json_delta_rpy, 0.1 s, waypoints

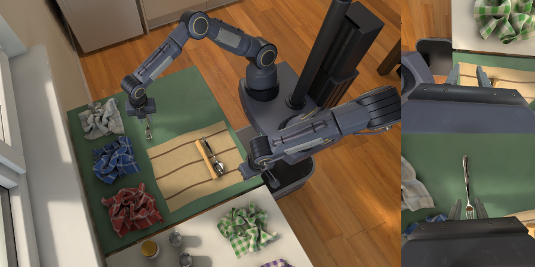R 613 -185 844, 0 0 -100, -95 30 0, 31. L 353 239 879, 0 0 -100, 100 -3 0, 40. Base. Camera 651 490 1867, -19 -44 -88, -90 44 -3

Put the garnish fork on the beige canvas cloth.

{"right": {"position": {"x": 0.0, "y": 0.0, "z": -4.0}, "rotation": {"roll": 0.0, "pitch": 0.3, "yaw": 0.8}, "grip": 0.31}, "left": {"position": {"x": 0.1, "y": 0.3, "z": -0.1}, "rotation": {"roll": 0.5, "pitch": 0.0, "yaw": -0.5}}, "base": {"forward": 0.3, "left": 0.0, "turn_left": 0.0}}
